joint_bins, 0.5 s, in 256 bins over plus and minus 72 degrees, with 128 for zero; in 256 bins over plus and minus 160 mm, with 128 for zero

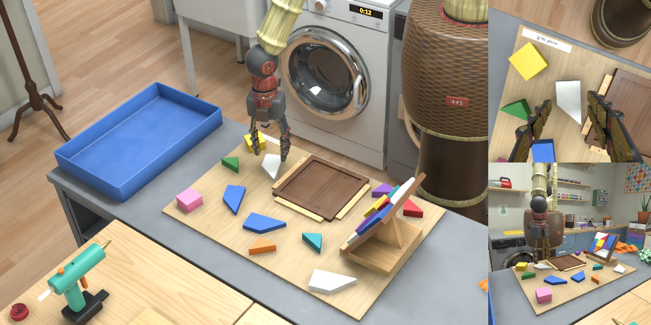R joints 45 41 32 76 1 31 -50, 477 -440 70, 0 0 -100, -8 100 0, 63. Torso joints 415. Camera 1734 113 1194, -68 -35 -64, -37 92 -10

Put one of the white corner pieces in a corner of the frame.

128 133 129 125 128 126 128 121 128
